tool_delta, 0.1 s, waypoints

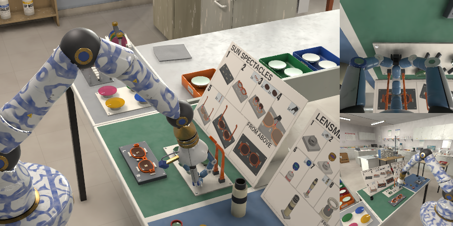R 81 1010 1216, 25 96 11, 11 -14 98, 10, tips 0 -17 133, 12 8 133, -6 3 132. Base. Camera 1033, -1 54 84, 100 1 0

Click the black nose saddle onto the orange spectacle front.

R500500500500500499490t500502499i497498498m502499499 B500500500
